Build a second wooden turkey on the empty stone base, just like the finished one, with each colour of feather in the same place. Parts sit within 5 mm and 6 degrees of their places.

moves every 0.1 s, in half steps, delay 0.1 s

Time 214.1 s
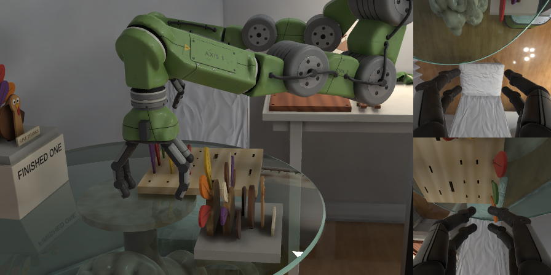C520 R470616667512596526401508515020t518482647i518518647m482518647r482482647e539560639 L476602471500600500599500485079t518548647i518453647m482453647r482547647e544558505

R475514556506500503500
R486520534
R494520515502498502500
R501516504502498502500
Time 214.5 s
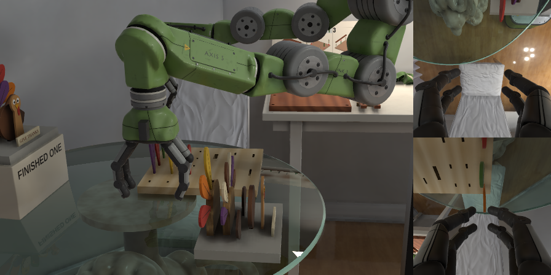C520 R464619679513594531401508515020t518482647i518518647m482518647r482482647e532555644 L476602471500600500599500485079t518548647i518453647m482453647r482547647e544558505

hold
hold
hold
R504510499e496486501
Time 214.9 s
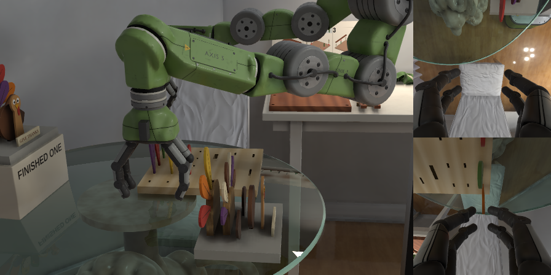C520 R463621680512594532401508514020t518482647i518518647m482518647r482482647e532556644 L476602471500600500599500485079t518548647i518453647m482453647r482547647e544558505

R504524499500502502500e494490501 Le496494501
R504538501
R506544501
R504536501
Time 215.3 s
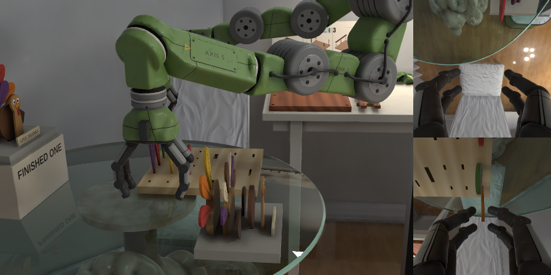C520 R463627680512594533401507515020t518482647i518518647m482518647r482482647e531555644 L476602471500600501599500485079t518548647i518453647m482453647r482547647e544557505

R504528499
R504514499
hold
hold
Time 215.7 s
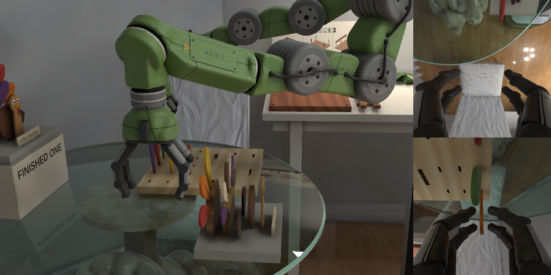C520 R463633680512594533401507515020t518482647i518518647m482518647r482482647e530556644 L476602471500600500599500485079t518548647i518453647m482453647r482547647e544557505

hold
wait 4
Rt500505500i500495500m500495500r500505500
R508496499
Rt500505500i500495500m500495500r500505500
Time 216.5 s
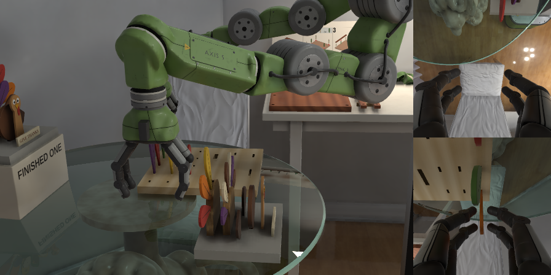C520 R463632680511594533401507515015t518485647i518516647m482516647r482484647e530556644 L476602471500600500599500485079t518548647i518453647m482453647r482547647e544557505

Rt500505500i500495500m500495500r500505500
R504498501t500505500i500495500m500495500r500505500
Rt500505500i500495500m500495500r500505500
Rt500501500i500495500m500494500r500505500
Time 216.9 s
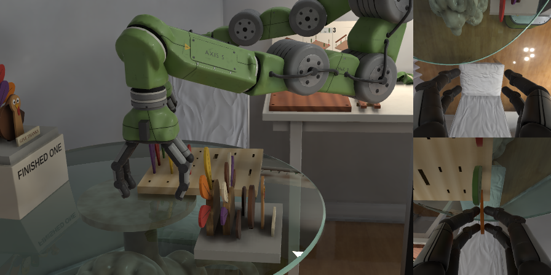C520 R463632680511594533401507515005t518490647i518511647m482511647r482490647e531557644 L476602471500600500599500485079t518548647i518453647m482453647r482547647e544557505

Rt500503498i500495498m500495498r500504498
Rt500509496i500488494m500488494r500512494
Rt500514493i500482490m500482490r500519490
R506488499t500514493i500481490m500481490r500520490
R506472499
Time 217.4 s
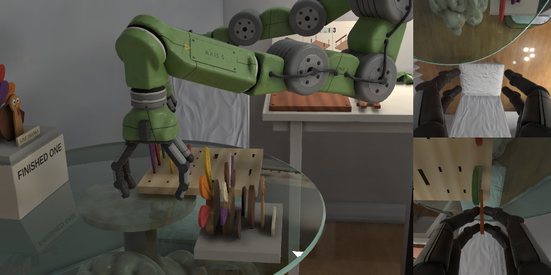C520 R463632680511594533401507515001t518491646i518508646m482508647r482491646e531557644 L476602471500600500599500485079t518548647i518453647m482453647r482547647e544557505

R508458497
R511452492
R521458479e519512487
R535468461e531530478 Le496500501
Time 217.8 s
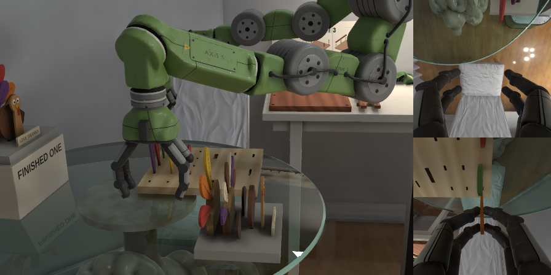C520 R464626679511594533401506515000t518492646i518508646m482508646r482492646e533557643 L476602471500600500599500485079t518548647i518453647m482453647r482547647e544557505

R551476441
R562482421
R569488412498502498500
R571494410492502499500
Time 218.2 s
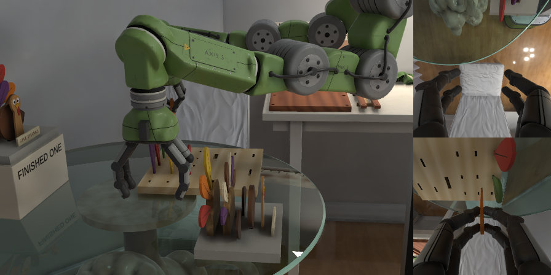C520 R473619667510594533401506515000t518492646i518508646m482508646r482492646e544565636 L476602471500600501599500485079t518548647i518453647m482453647r482547647e544557505

R566498417484502500500
R555502430472502504500
R545504444465502507500
R542506452460502505500
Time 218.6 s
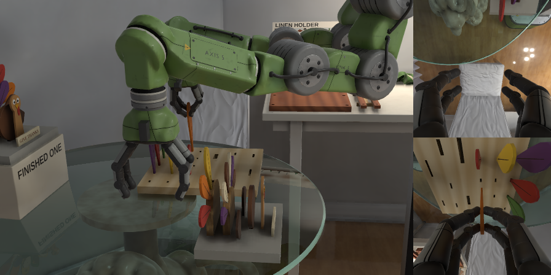C520 R486618649508597522401505515000t518492646i518508646m482508646r482492646e558569631 L477602471500600501599500485079t518548647i518453647m482453647r482547647e544557505

R540506454458502505500
R536506455459502507500
R536508453459502507500
R536510451459502507500
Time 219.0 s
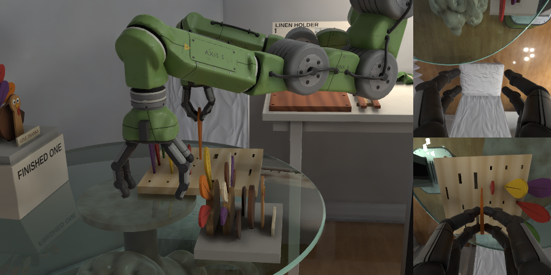C520 R494619640504600498401504515000t518492646i518508646m482508646r482492646e568570633 L476602471500600501599500485079t518548647i518453647m482453647r482547647e544557505

R536512451459502507500
R534514453461500509500
R532514453461500509500e541534503
R532516451459502507500
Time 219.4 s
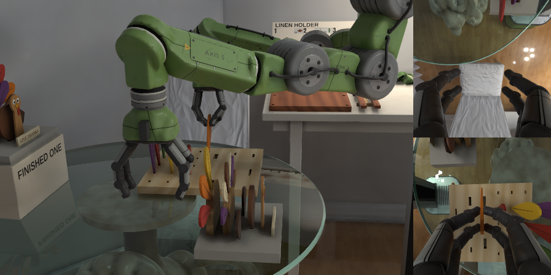C520 R501622627497594466401502514000t518492646i518508646m482508646r482492646e579573634 L476602471500600501599500485079t518548647i518453647m482453647r482547647e544557505

R530518452459502507500
R526518450461500507500
R523522448461500507500
R521524445461502509500
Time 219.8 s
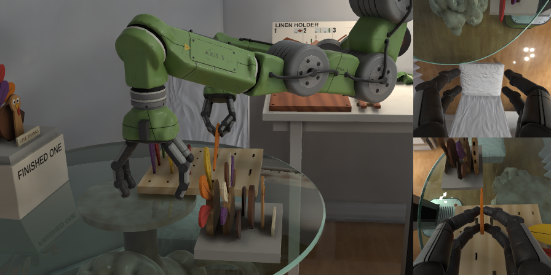C520 R506625617492582444401500515000t518492646i518508646m482508646r482492646e587579633 L476602471500600500599500485079t518548647i518453647m482453647r482547647e543558505

R516524441467502508500
R510524436476500505500
R502522441486500504500
R498516454
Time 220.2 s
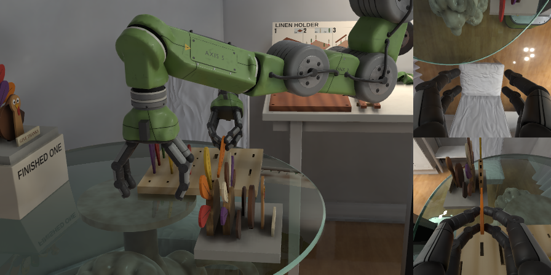C520 R510630602488564424401499516000t518492646i518508646m482508646r482492646e593584632 L476602471500600500599500485079t518548647i518453647m482453647r482547647e543558505

R498510472
hold
hold
hold
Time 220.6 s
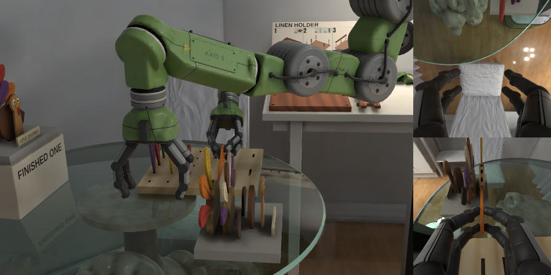C520 R509632595487562423401499516000t518492646i518508646m482508646r482492646e593586631 L476602471500600500599500485079t518548647i518453647m482453647r482547647e543558505

hold
hold
R500500502
hold
hold
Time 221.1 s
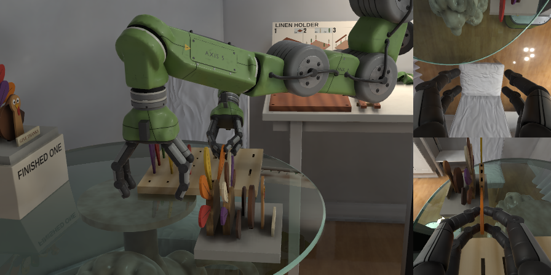C520 R509632595487562423401499516000t518492646i518508646m482508646r482492646e593586631 L476602471500600500599500485079t518548647i518453647m482453647r482547647e543558505

hold
R502498500498500498500
R501500496
R501502492
R501502490500502500500
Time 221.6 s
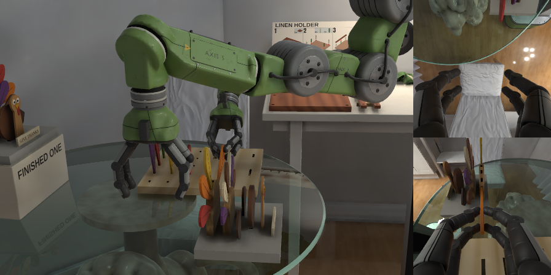C520 R509633595487561422401500516000t518492646i518508646m482508646r482492646e593586631 L476602471500600500599500485079t518548647i518453647m482453647r482547647e543558505

R501502490
R501502492
R501502492
R499502492
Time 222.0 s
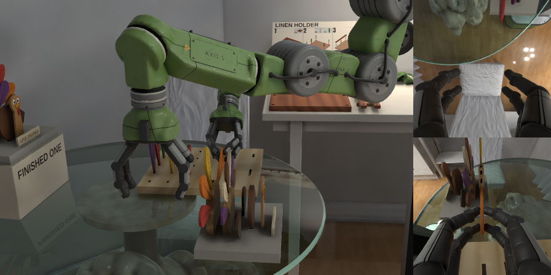C520 R509633593487561422401500517000t518492646i518508646m482508646r482492646e593586630 L476602471500600500599500485079t518548647i518453647m482453647r482547647e543558505

R499502492
R501502490
R501502490
R501502492
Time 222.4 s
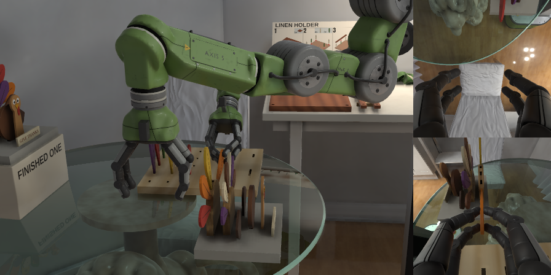C520 R508634590487561422401500517000t518492646i518508646m482508646r482492646e593587630 L476602471500600500599500485079t518548647i518453647m482453647r482547647e543558505

R501502492
R501504492
R501504492
R501502490
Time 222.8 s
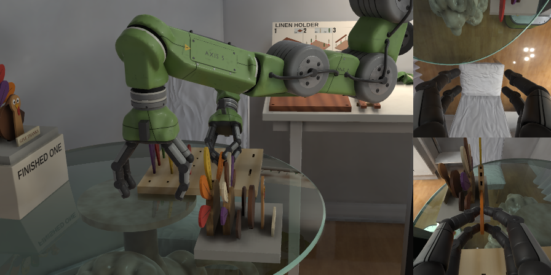C520 R508635588487561422401500517000t518492646i518508646m482508646r482492646e593587630 L476602471500600500599500485079t518548647i518453647m482453647r482547647e543558505

R501500492
hold
hold
hold
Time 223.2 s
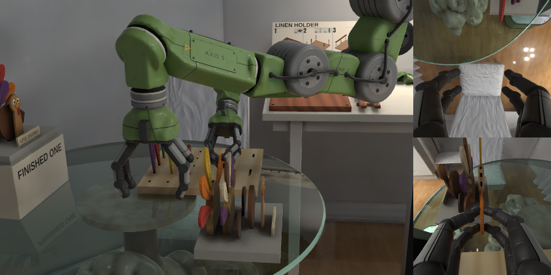C520 R508635587487561422401500517001t518492646i518508646m482508646r482492646e593587629 L476602471500600500599500485079t518548647i518453647m482453647r482547647e543558505

R502500502t500510495i500486493m500486493r500515492
Rt500503499i500495498m500495498r500505498
Rt500499500i500501500m500501500r500499500
R502498502t500499500i500501500m500501500r500499500
Rt500498500i500501500m500501500r500498500
Rt500498500i500502500m500502500r500498500
Rt500494500i500506500m500506500r500494500
R503498504t500494500i500507500m500507500r500493500
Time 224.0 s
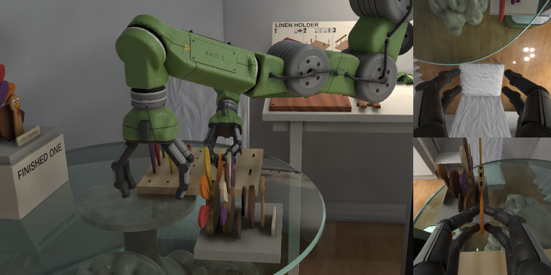C520 R508635587487561422401500517006t518489647i518511647m482511647r482489647e593587629 L476602471500600500599500485079t518548647i518453647m482453647r482547647e543558505

R505494520t500495500
R507486537
R512480557e499498508 Le498498500
R513476571502500500500e497494510
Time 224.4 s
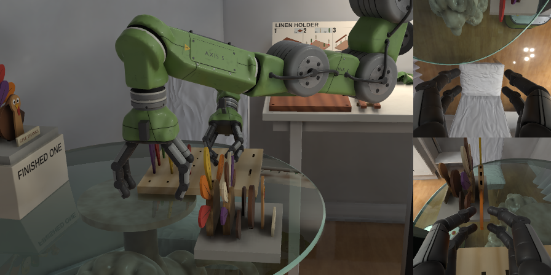C520 R508634591487561422401500517019t518483647i518517647m482517647r482482647e593587630 L476602471500600501599500485079t518548647i518453647m482453647r482547647e543558505

R506472576510498497500e485486512
R494470575520498495500
R483474569529498494500
R476476560535498493500
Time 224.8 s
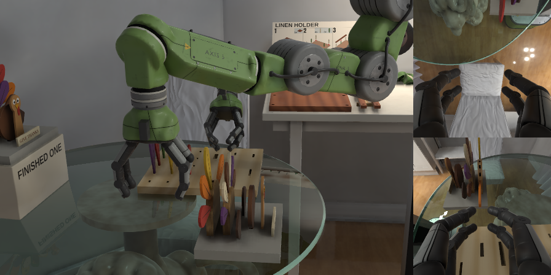C520 R509629606488567426401500516019t518482647i518518647m482518647r482482647e591584632 L477602471500600501599500485079t518548647i518453647m482453647r482547647e544557505

R467474555537498491500
R461474554539498491500
R456476550539498493500
R452478549539498493500
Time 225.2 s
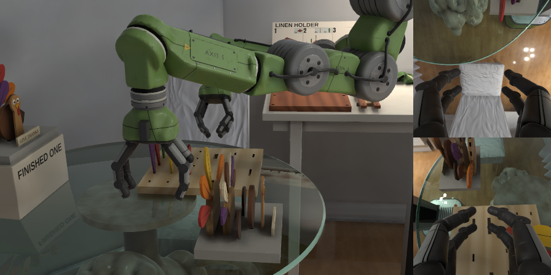C520 R502624619494584446401502515019t518482647i518518647m482518647r482482647e581578634 L476602471500600500599500485079t518548647i518453647m482453647r482547647e544558505

R449480545539498493500
R449480543539498493500
R447480541539498493500
R447482541539498493500
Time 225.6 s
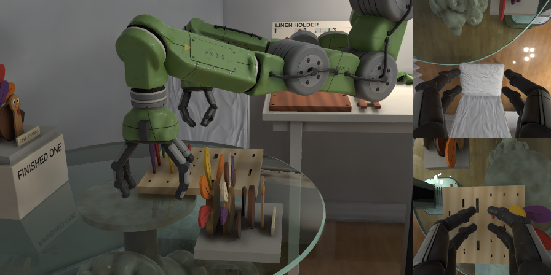C520 R491621629500596472401504514019t518482647i518518647m482518647r482482647e567571634 L476602471500600500599500485079t518548647i518453647m482453647r482547647e544558505

R445484540539498493500
R442486538539498493500
R442490536539498493500
R442494534538498495500
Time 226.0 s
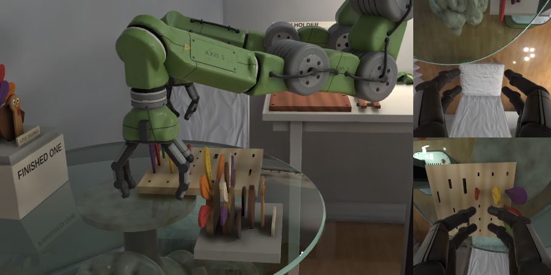C520 R479617638506600501401506514019t518482647i518518647m482518647r482482647e552564632 L476602471500600500599500485079t518548647i518453647m482453647r482547647e544558505

R441498530536496495500
R443502528532496496500
R447508523524498497500
R454514518514500500500
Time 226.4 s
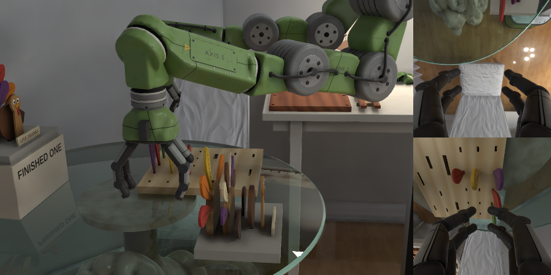C520 R466617646512596526401508514019t518482647i518518647m482518647r482482647e537557629 L476602471500600500599500485079t518548647i518453647m482453647r482547647e544558505

R469520512506498501500
R487522506
R500516502
hold
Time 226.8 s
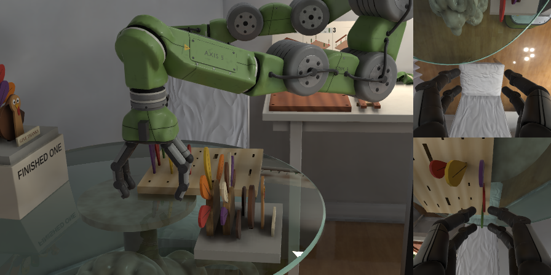C520 R458620648513594533401509514019t518482647i518518647m482518647r482482647e528550628 L476602471500600500599500485079t518548647i518453647m482453647r482547647e544558505

R504500501
hold
hold
hold
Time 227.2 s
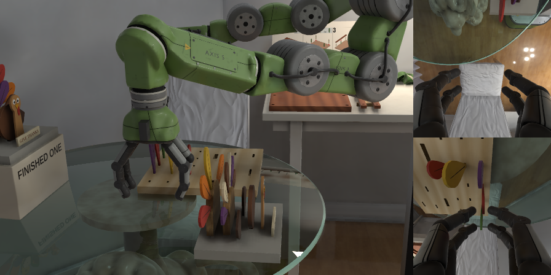C520 R458621648512594533401508514019t518482647i518518647m482518647r482482647e528551628 L476602471500600500599500485079t518548647i518453647m482453647r482547647e544558505

hold
R506498501
R508498501
hold
hold
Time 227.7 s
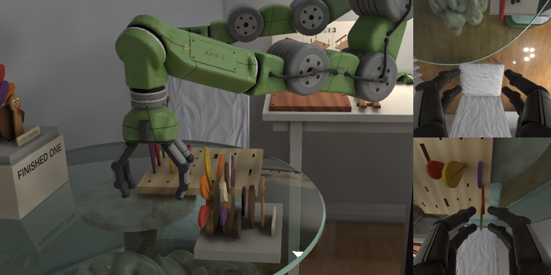C520 R458621648512594532401508514019t518482647i518518647m482518647r482482647e528551628 L476602471500600500599500485079t518548647i518453647m482453647r482547647e544558505

hold
R506510501500502500500
R506524501500504502500
R506536501
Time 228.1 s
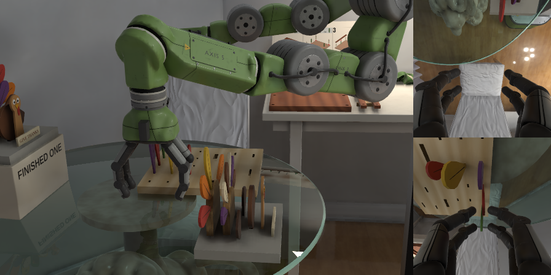C520 R459622648512594532401508514019t518482647i518518647m482518647r482482647e528552628 L476602471500600500599500485079t518548647i518453647m482453647r482547647e544558505

R504542501
R504536501
R508526501e502524500
R510512501e508532501
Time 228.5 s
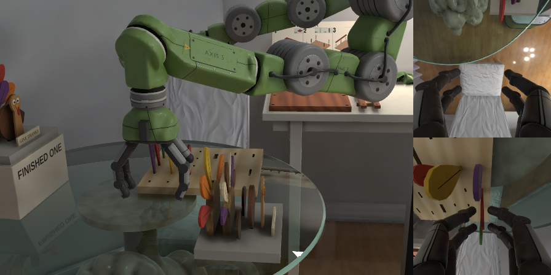C520 R459631648512594533401507516019t518482647i518518647m482518647r482482647e526552628 L476602471500600500599500485079t518548647i518453647m482453647r482547647e544558505

Re506516499
hold
hold
hold
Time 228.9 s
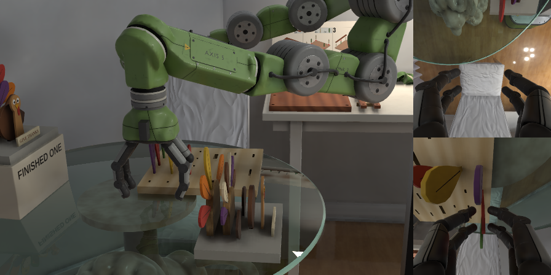C520 R459632648512594532401507515019t518482647i518518647m482518647r482482647e528556628 L476602471500600500599500485079t518548647i518453647m482453647r482547647e544558505

hold
Rt500505500i500495500m500494500r500505500
hold
Rt500505500i500495500m500494500r500505500
Rt500505500i500495500m500494500r500505500
Rt500505500i500495500m500494500r500505500
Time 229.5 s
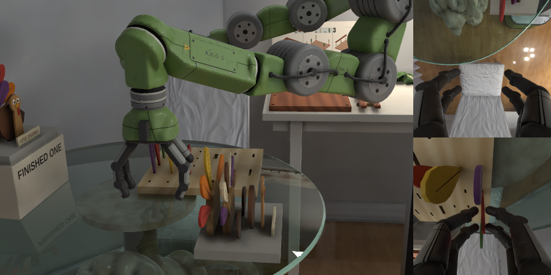C520 R459632648512594532401507515010t518487647i518513647m482512647r482486647e528556628 L476602471500600500599500485079t518548647i518453647m482453647r482547647e544558505

Rt500505500i500495500m500494500r500505500
Rt500500499i500497500m500498499r500501500
Rt500505497i500492496m500491495r500508496
Rt500510495i500485493m500484492r500515493
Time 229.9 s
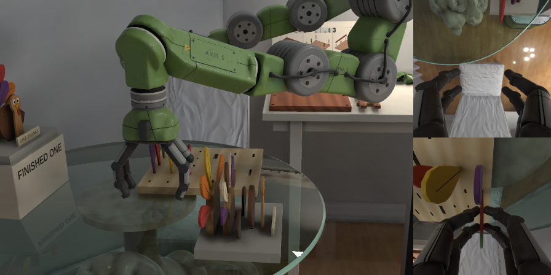C520 R459632648512594532401507515004t518490647i518510647m482509647r482489647e528556628 L476602471500600500599500485079t518548647i518453647m482453647r482547647e544558505

Rt500514493i500481489m500479489r500521489
R504490501i500482491m500480490r500520490
R502474500t500513494i500482491
R502452500500500500500
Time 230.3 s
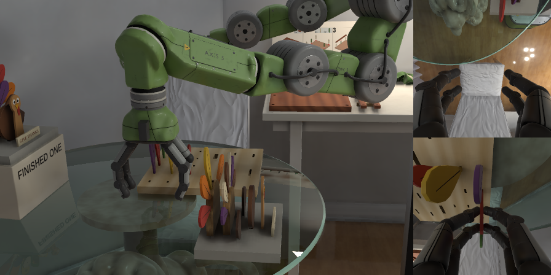C520 R459631648512594532401507515000t518492646i518508646m482507646r482491646e527556628 L476602471500600500599500485079t518548647i518453647m482453647r482547647e544558505

R506434499
R512416498
R515402494
R518396485
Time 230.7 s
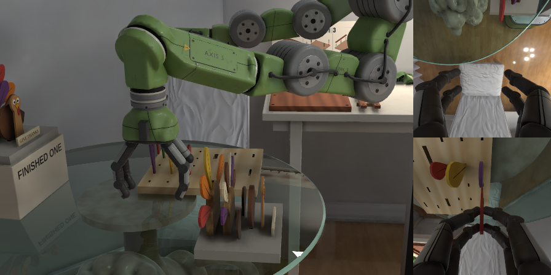C520 R459616648511594533401507515000t518492646i518508646m482507646r482491646e529555628 L476602471500600501599500485079t518548647i518453647m482453647r482547647e544558505

R527398474
R537406461498500498500
R548420447494502499500
R556440436486502502500
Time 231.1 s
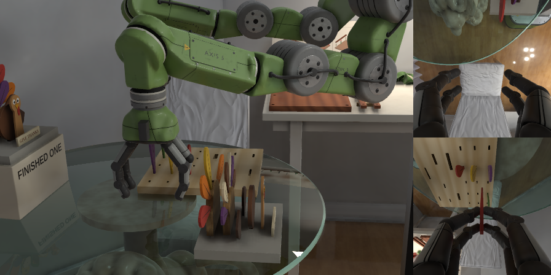C520 R465596641511594531401506515000t518492646i518508646m482507646r482491646e534549625 L476602471500600501599500485079t518548647i518453647m482453647r482547647e544558505

R561460429476502503500e549486490
R565480427468502504500
R563498429464502505500
R563512429462502505500e563520506
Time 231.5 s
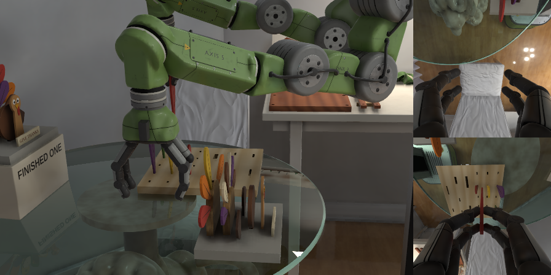C520 R477589625506599514401504514000t518492646i518508646m482507646r482491646e546546623 L476602471500600501599500485079t518548647i518453647m482453647r482547647e544557505

R561522429461502507500
R562530431461502507500
R560534434460502505500
R560542436460502505500
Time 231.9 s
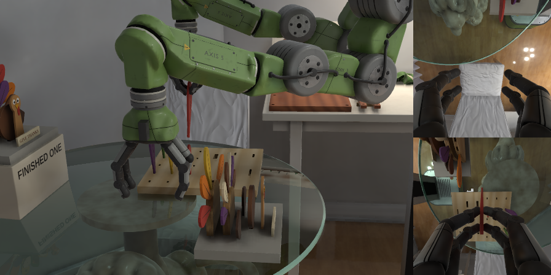C520 R489593610500599487401502514000t518492646i518508646m482507646r482491646e561553624 L476602471500600501599500485079t518548647i518453647m482453647r482547647e544558505

R559548440461502507500
R557554442465502507500
R555556442468502504500
R550552447476500503500
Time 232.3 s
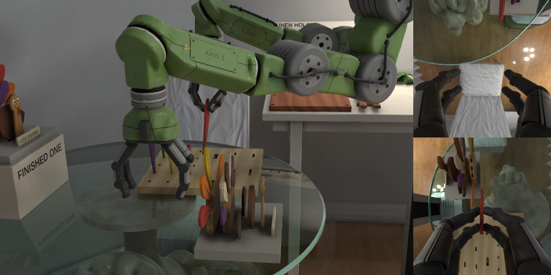C520 R501603596495593463401501515000t518492646i518508646m482507646r482491646e576566626 L476602471500600501599500485079t518548647i518453647m482453647r482547647e544558505

R539544457486500502500
R526534464492500501500
R510526472
R502516484
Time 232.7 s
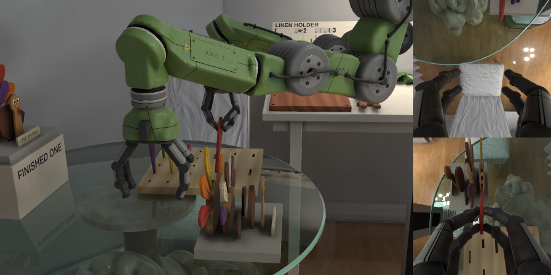C520 R508612586494589454401501515000t518492646i518508646m482507646r482491646e586574625 L476602471500600501599500485079t518548647i518453647m482453647r482547647e543558505

R501508494
R502500500
hold
hold
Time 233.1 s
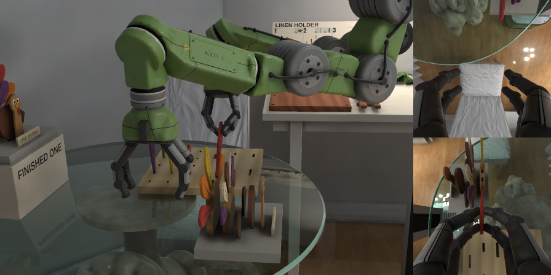C520 R508614585494589454401501515000t518492646i518508646m482507646r482491646e586575625 L476602471500600500599500485079t518548647i518453647m482453647r482547647e543558505

hold
hold
R500500502
hold
R500498502
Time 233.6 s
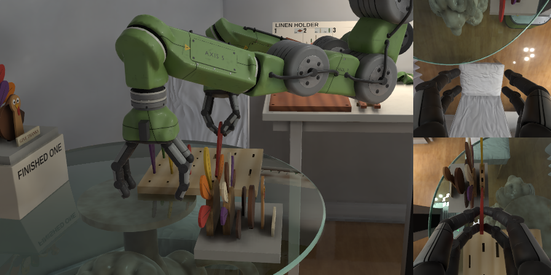C520 R507614585494589454401501515000t518492646i518508646m482507646r482491646e586575625 L476602471500600500599500485079t518548647i518453647m482453647r482547647e543558505

hold
hold
hold
R502504500500498502500
R501508496501498504500
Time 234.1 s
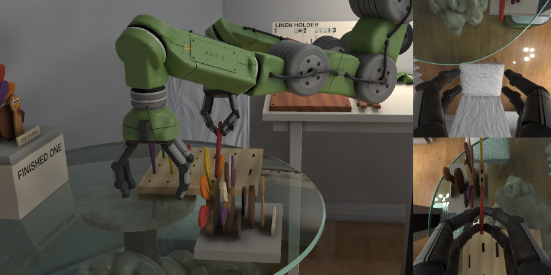C520 R507614585494589454401501515000t518492646i518508646m482507646r482491646e586575625 L476602471500600500599500485079t518548647i518453647m482453647r482547647e543558505

R503508494501498504500
R503506494
R501506494
R501506494
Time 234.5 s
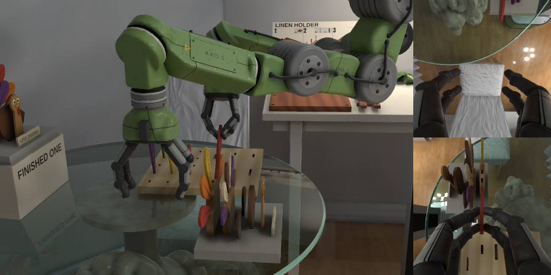C520 R507615583492589454401499514000t518492646i518508646m482507646r482491646e587576625 L476602471500600500599500485079t518548647i518453647m482453647r482547647e543558505

R501506494
R501506494
R501508494
R501506492
